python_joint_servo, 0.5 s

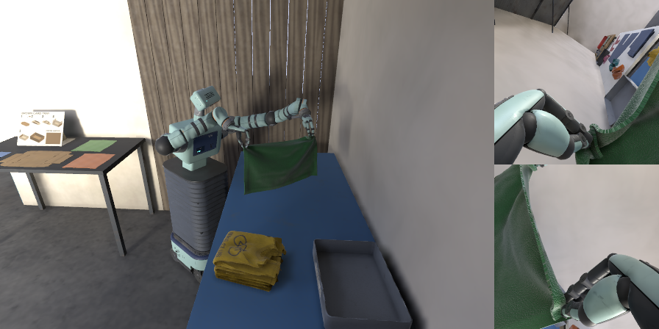R joints 108 62 -55 103 85 -95 69, 615 -130 371, 47 -16 -87, 84 37 39, 0, tips 11 30 105, 18 40 105, 4 44 106. L joints 104 53 -48 52 111 -64 -6, 755 202 371, 45 -17 -88, -66 60 -45, 0, tips 11 -35 104, 17 -34 103, 3 -44 107. Torso joints 166. Base. Camera 1492 -1006 848, -64 64 -42, 72 70 -2
right.servo_j([1.892, 1.081, -0.967, 1.803, 1.482, -1.655, 1.197])
right.gripper.move(0.000)
right.move_thumb(0.011, 0.030, 0.105)
right.move_index(0.018, 0.040, 0.105)
right.move_middle(0.004, 0.044, 0.106)
left.servo_j([1.814, 0.931, -0.843, 0.902, 1.941, -1.119, -0.106])
left.gripper.move(0.000)
left.move_thumb(0.011, -0.035, 0.104)
left.move_index(0.017, -0.034, 0.103)
left.move_middle(0.003, -0.044, 0.107)
torso.move(0.166)
base.move(0.000, 0.000, 0.000)

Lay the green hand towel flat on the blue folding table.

right.servo_j([1.935, 0.887, -1.104, 1.788, 1.346, -1.852, 1.535])
right.move_thumb(0.018, 0.067, 0.083)
right.move_index(0.013, 0.016, 0.089)
right.move_middle(0.004, 0.030, 0.097)
left.servo_j([1.789, 0.807, -0.726, 0.521, 2.009, -1.045, -0.401])
left.move_thumb(0.018, -0.069, 0.083)
left.move_index(0.014, -0.016, 0.090)
left.move_middle(0.004, -0.027, 0.097)
